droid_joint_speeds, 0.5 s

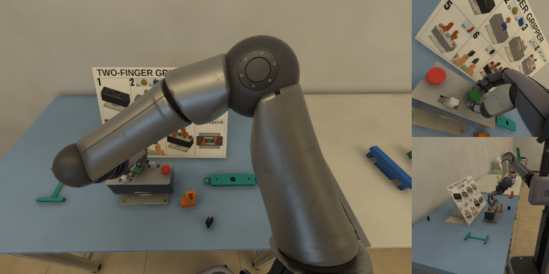R joints 133 3 62 108 -82 -82 130, 427 57 117, 1 -1 -100, 80 -60 1, 16, tips 12 24 104, 20 53 105, 5 53 105, -8 36 47. Torso joints 719. Base. Head -20 49. Camera 124 -27 539, 62 -23 -75, -34 -94 0

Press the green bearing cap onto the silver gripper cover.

[0.00, 0.00, 0.00, -0.01, 0.01, 0.00, -0.01, 0.99, 0.000, 0.000, 0.000, 0.000, 0.000, 0.000, 0.001, -0.003, -0.002, 0.000, 0.000, 0.000, 0.001, 0.000, 0.000, 0.000, 0.00, 0.00]
